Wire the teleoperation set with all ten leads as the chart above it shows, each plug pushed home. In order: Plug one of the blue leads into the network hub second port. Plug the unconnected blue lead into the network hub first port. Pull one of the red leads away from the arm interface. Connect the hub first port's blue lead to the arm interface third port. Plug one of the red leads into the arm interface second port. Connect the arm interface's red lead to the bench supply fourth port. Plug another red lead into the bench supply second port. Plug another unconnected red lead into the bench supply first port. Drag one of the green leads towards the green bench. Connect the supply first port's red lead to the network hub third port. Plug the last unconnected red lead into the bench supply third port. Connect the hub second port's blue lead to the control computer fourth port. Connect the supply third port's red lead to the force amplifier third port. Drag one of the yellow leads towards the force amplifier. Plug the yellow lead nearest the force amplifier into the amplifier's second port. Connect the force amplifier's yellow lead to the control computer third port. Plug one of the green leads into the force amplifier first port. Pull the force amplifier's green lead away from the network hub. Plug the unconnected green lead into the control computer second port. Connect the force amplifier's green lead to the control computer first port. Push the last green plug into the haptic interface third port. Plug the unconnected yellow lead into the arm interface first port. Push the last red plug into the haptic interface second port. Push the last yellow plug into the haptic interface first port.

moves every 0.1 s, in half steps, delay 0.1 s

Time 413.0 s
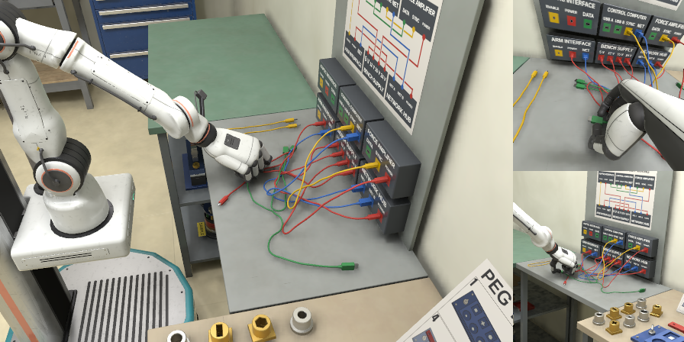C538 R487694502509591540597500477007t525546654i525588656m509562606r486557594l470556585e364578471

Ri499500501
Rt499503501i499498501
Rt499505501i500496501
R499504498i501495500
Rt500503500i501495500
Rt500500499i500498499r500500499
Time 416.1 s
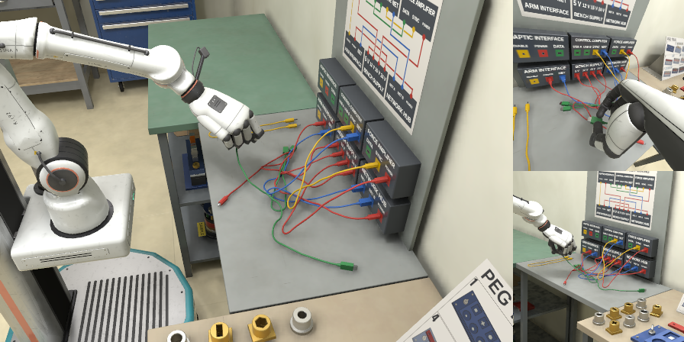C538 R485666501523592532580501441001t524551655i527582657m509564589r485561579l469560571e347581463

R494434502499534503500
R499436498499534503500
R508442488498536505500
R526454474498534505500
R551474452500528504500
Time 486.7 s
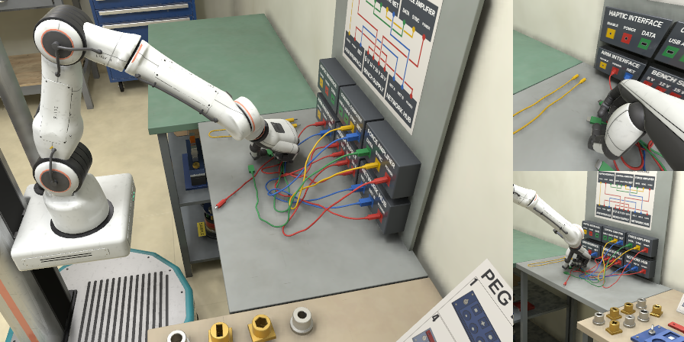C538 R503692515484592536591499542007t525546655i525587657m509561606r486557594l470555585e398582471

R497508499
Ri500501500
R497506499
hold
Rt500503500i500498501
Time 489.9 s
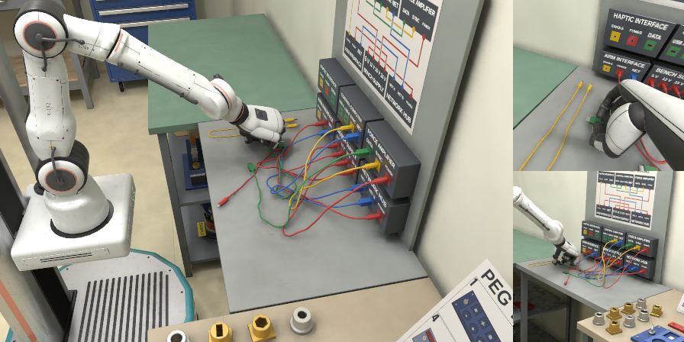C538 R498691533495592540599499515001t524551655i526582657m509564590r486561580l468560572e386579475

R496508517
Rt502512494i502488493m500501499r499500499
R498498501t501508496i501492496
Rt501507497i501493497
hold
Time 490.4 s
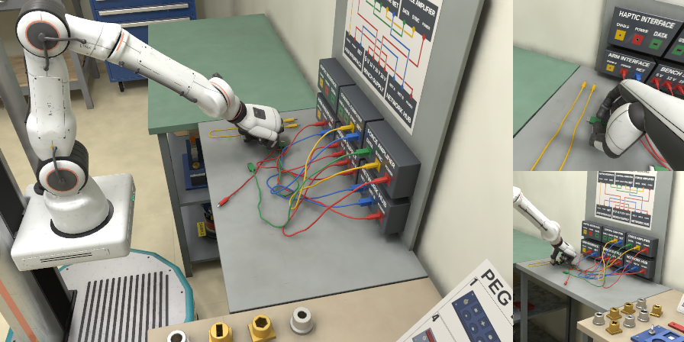C538 R497693536494592539599500515001t524551655i526582657m509564589r485561579l468560572e386579476

Rt500503498i500496498
Rt501500500i500500499
Rt500499500i500501500
Rt500498500i500502500
Rt500497500i500503500
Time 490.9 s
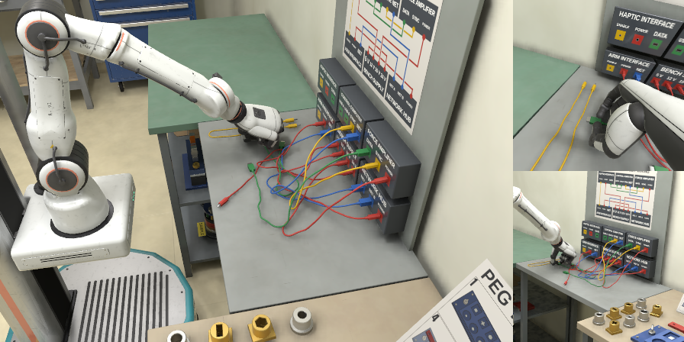C538 R497693536494592539599500515002t525550655i526582657m509565589r485561579l468560572e386579476

Rt500497500i500503500
Ri500504500m500499505r500498503l501498503
Ri499502500m500499508r500499505l501498505
Rm500499508r501496507l501497508
Rm500500508r500498508l501499505
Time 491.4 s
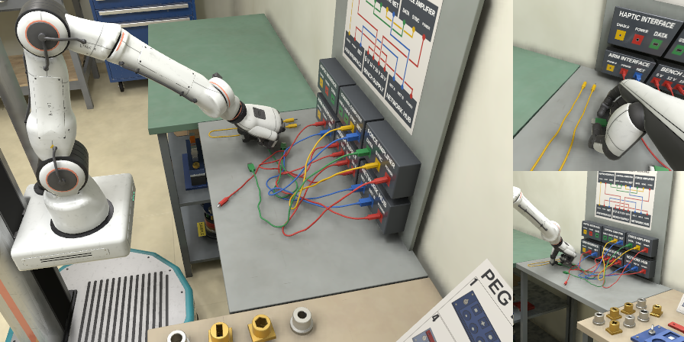C538 R497693536494592539599500515007t524547655i525587657m509563595r485559583l469558576e386579476

Rr500500505l500500504
Rr500500506l501500502
R497500499500496500500m500500503r500500503l501500502
R498500501500486500500r500500503l501500502
R500500500500484500500m500500503r500500502l500500502
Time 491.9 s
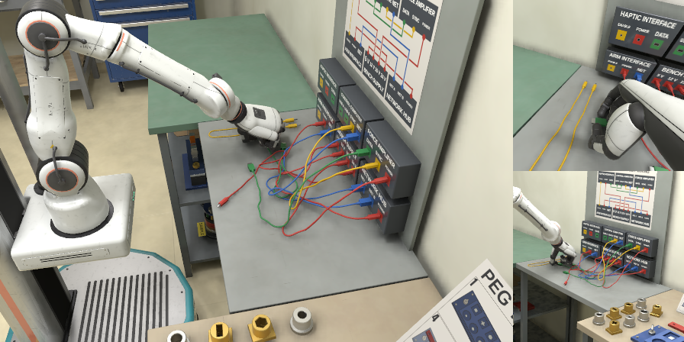C538 R496693536493592539598500518007t524546655i525587657m509563602r486557592l470557582e386579476

R499504498m500499502
Rl500499501
Rm500499502l501499501
hold
Ri500499499
hold
R499496498
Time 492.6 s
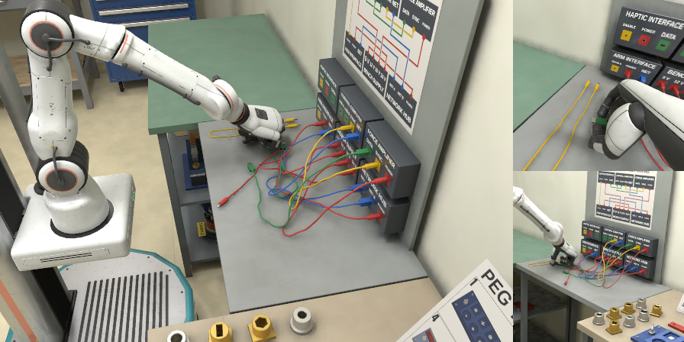C538 R496693536491592539597500523006t525547655i525587657m509561606r486557594l470556584e388579476

R499490498
R501488493
R504492485
R506500484
R503510492
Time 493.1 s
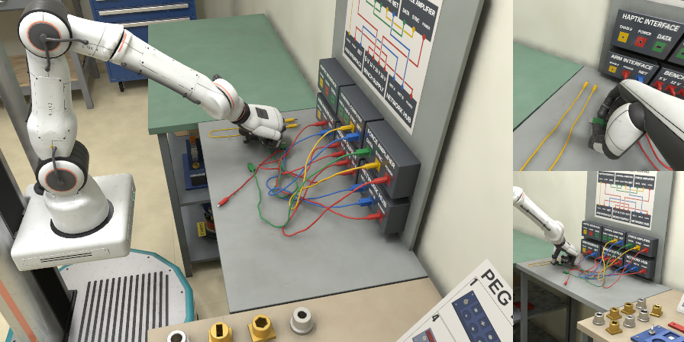C538 R497692534491592539597499523006t525547655i525586656m509561606r486557594l470556584e387579475

R498510496
R497504499
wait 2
Rt499502500i500498500
Rt500504500i501496500
hold
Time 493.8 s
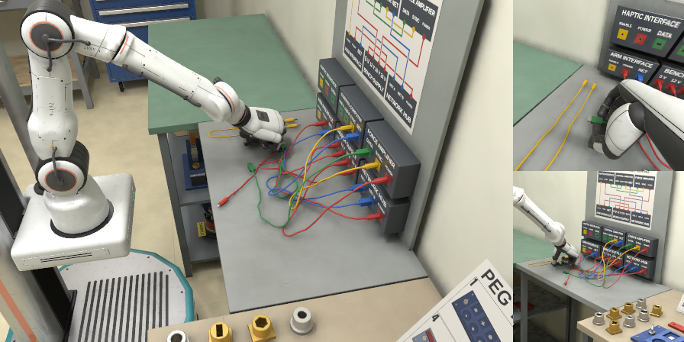C538 R497693533491592539597500523005t525547654i525586656m509561606r486557594l470556584e389579475

Rt500503500i501495500
Rt500501499i500498499m499500499r500500499
Rt501506497i501494496m500500496r500500496l500500497
Rt501511495i502490494m500499495l501500496
Rt501512495i502489495m500500495r500500496l501501496
Rt500508497i501492497m500500495r500500496l501501496
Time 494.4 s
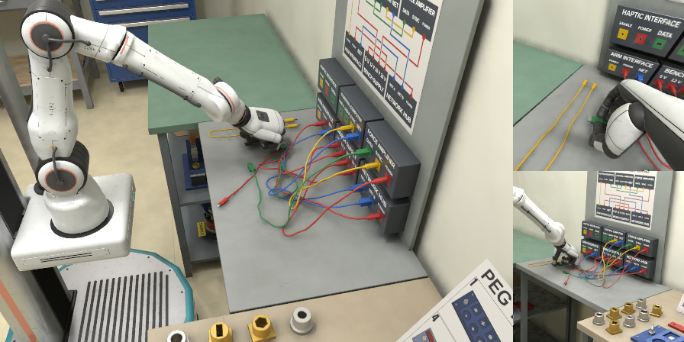C538 R497694533491592539597500523000t525550654i526582656m509561602r486557591l470556582e389580475

Rt500504498i500495498m500500495r500500496
Rm500500496r500501496l500501497
Rm500500496r500501496l500501497
R499500498t500505498m500500496r500501496l500501497
Rm500500496r500501496l500501497
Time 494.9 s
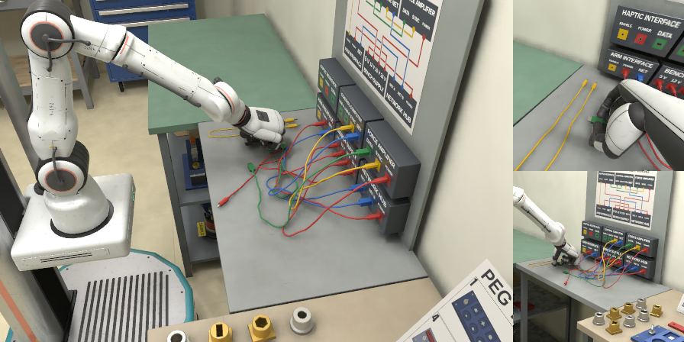C538 R497693533491592539597500523000t525550654i526582656m509561595r486558585l470557576e388579475

hold
Rt500506498i501494498m500502498r499501497l500501498
Rt500508497i501493497m500502498r499502498
R499498498t501511496i502490495
R499486498t502518492i503483491m500501500r500502500l501500500
R499470498t502520490i504481489
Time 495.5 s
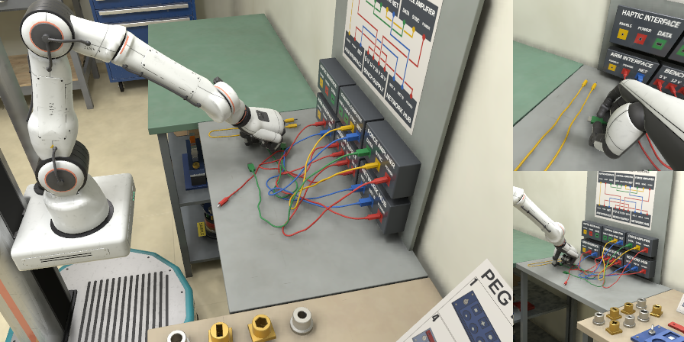C538 R497693533491592539597500523001t525550654i526582656m509563590r486560580l469559573e388579475

R501462497t501515492i503485491m500501498r500502498l500501499
R501462493500502500500t501511495i502489494m500501497
R503456486500514500500t501510496i502490495m500500498
R506444478500526500500t501511495i502489494
R508436473500530500500t502514493i503486492m500500501r499500500
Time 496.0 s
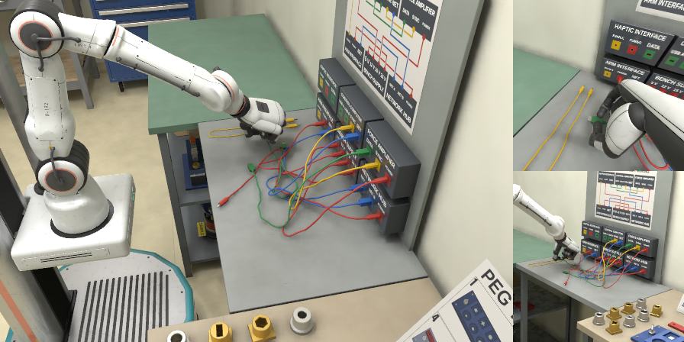C538 R498684532493592539598499518001t525551654i526582656m509565587r486562579l468560572e382578474

R511430469500530500500t502517491i503483490
R514428466498532501500t502519490i504481489m500500501l501499501
R516430462498532501500t503522488i505479487
R514448468498530501500t503523487i505478486
R511468476498528501500t503524487i504476486
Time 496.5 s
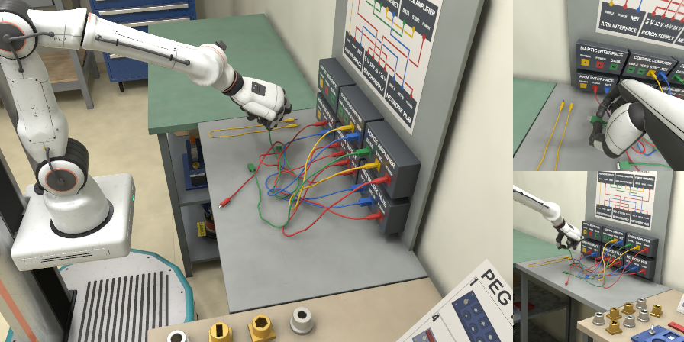C538 R502666523505591540599500488001t525551654i527582657m509564589r485561579l469559572e371578471

R507478482498530501500
R508478483498532501500
R508478483497532499500
R509478481497534499500
R511478480498534501500
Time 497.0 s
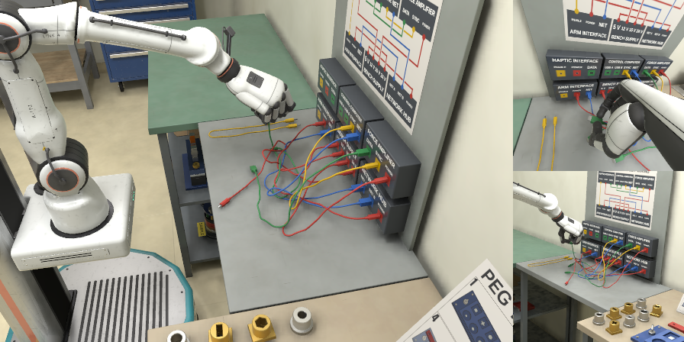C538 R505659517516591537592500460001t525551655i526582657m509564589r485561579l469559572e368578470

R513478479498534501500
R513478479498534501500
R512478477500532500500
R512478477500534500500
R512478477498534501500
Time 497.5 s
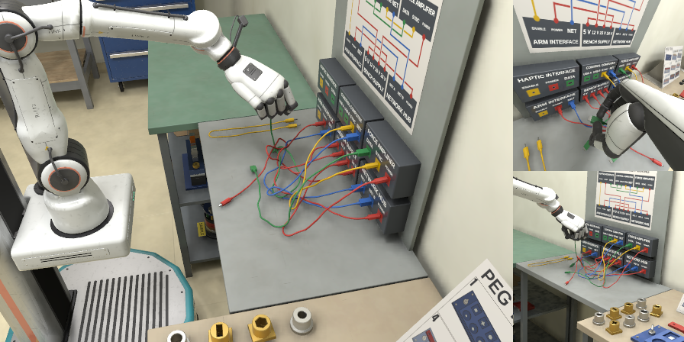C538 R509653511527591531574501433001t525551655i526582657m509564589r485561579l469559572e371578471

R512478477498532501500
R511480480498532501500
R510484483498534501500
R509486485499534503500
R510488487501534502500
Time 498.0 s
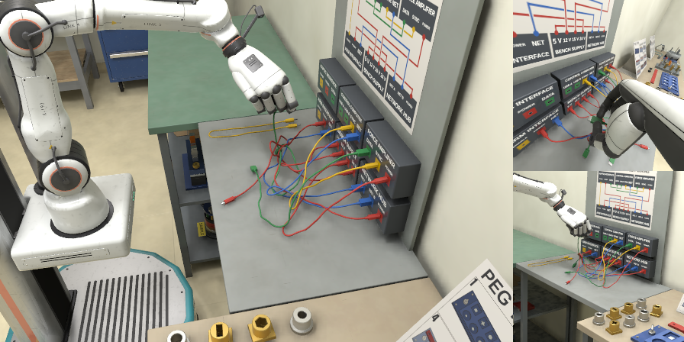C538 R513647505535591520549500413001t525551655i525582657m509564589r485561579l469559572e378578474

R512490488501536502500
R518494486499536503500
R525496483499534503500
R529500481499532503500
R530504483499532503500
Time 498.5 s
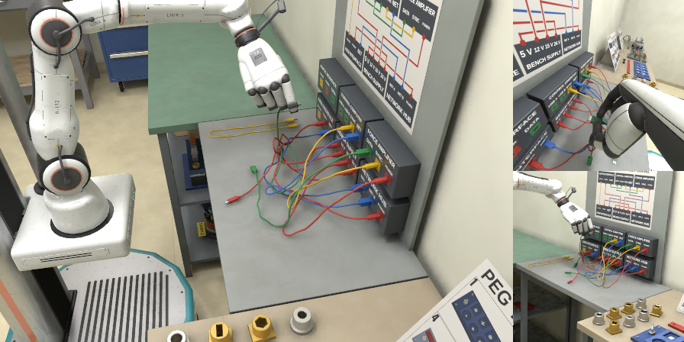C538 R518644500539592508518501402001t525551655i525582657m509564589r485561579l469559572e390580481

R531508487499534503500
R531510491499534503500
R531512491499532503500
R529512492501532502500
R527512491501532502500
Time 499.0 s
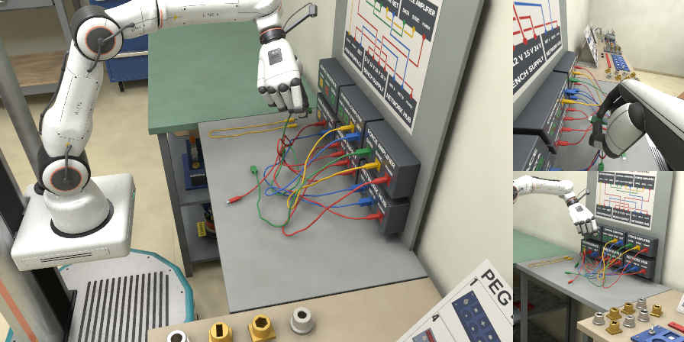C538 R527646496537593495486501401001t525551655i525582657m509564589r485561579l469559572e409588489

R525510492501530502500
R517508493501520502500
hold
hold
hold
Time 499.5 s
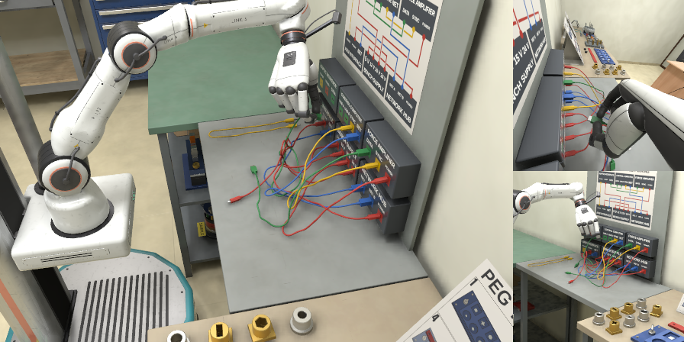C538 R532649494533594488465501406001t525551655i525582657m509564589r485561579l469559572e423598493

R501500497497488499500
R504502494497476497500
R503500492497472497500
R502500490497470497500
R503500492497470497500
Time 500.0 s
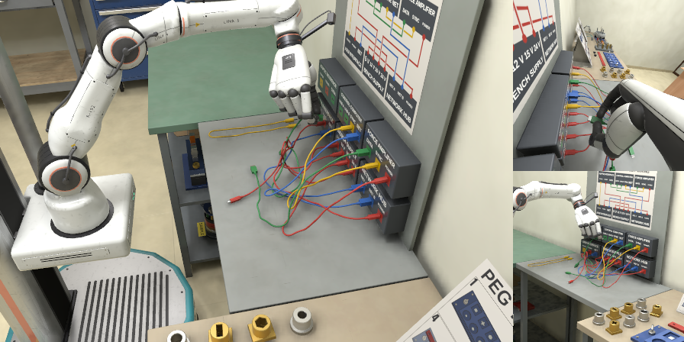C538 R533650494536593491478499402001t525551655i525582657m509564589r485561579l469559572e418594491

R503500492497472497500
R503500492497472497500
R506502493497472497500
R514504496497480499500
R521508498499488498500
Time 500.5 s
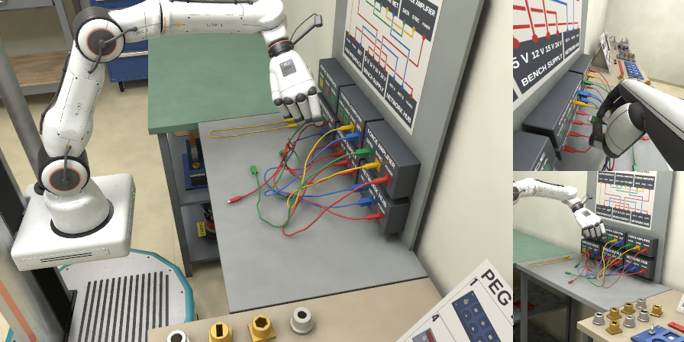C538 R535651493539592498506496400001t525551655i525582657m509564589r485561579l469559572e408587486

R514506498t502523488i505478486
R504500498t502523487
Rt502523488
Rt501519490i504481489m500500499r500501499l500501499
R499498498t501514493i503485492m500501497r500501498l500501498
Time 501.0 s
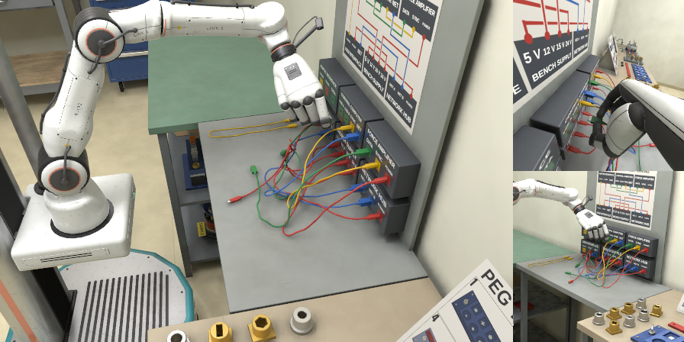C538 R538652493540592500511495401001t525551655i525582657m509564589r485561579l469559572e409588486

R511498500500498500500t500511495i502488494m500501498l500501499
R522498501500496500500m500500501l501500500
R525498502r500500501l501499501
R523498503
R516496502
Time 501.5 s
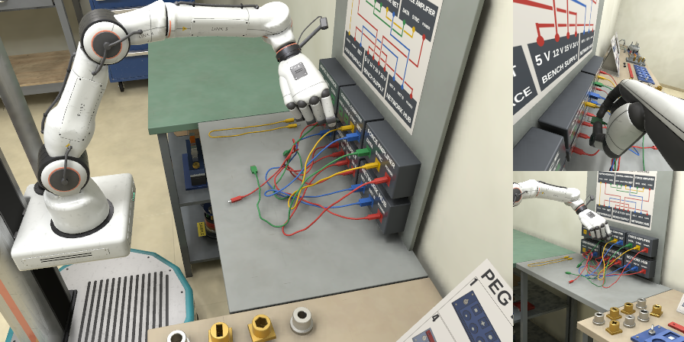C538 R542652493540592501513495401001t524551655i525582657m509565588r486562578l468560571e412589487

R509498501t502514493i503486492
hold
Rt501511495i502488494
R499496498i502488493
hold
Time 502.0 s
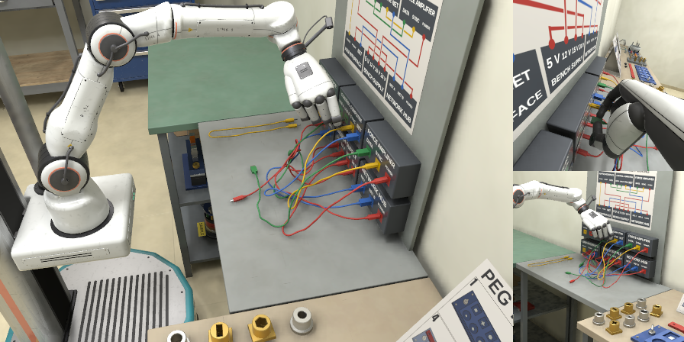C538 R545652494540592501513495401001t524551655i526582657m509565588r486562579l468560571e415591488

hold
R501498497
R503498497
R505498496
R504498498
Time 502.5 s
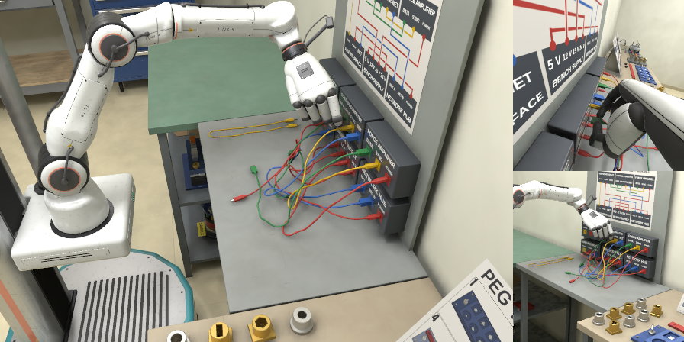C538 R546652494540592501513495401001t524551655i526582657m509565588r486562579l468560571e415591488

R504500500
R504500500t502513494i503487493l501500501
Rt502515493i503485492
Rt502518491i503483490
Rt503520490i504481488
